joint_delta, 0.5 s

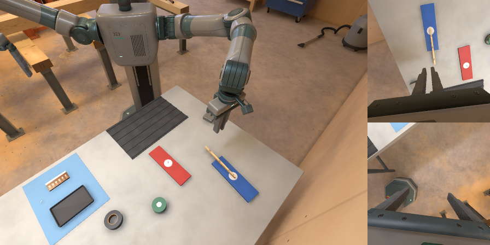R joints -4 119 22 113 -56 93 -149, 420 -458 1088, 0 0 -100, 0 -100 0, 128. L joints 118 39 -118 65 -64 92 54, 705 380 1001, -5 -3 -100, 54 -84 0, 15. Torso joints 579. Base. Camera 1165 210 1608, -63 5 -77, 8 100 0

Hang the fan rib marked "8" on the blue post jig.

done
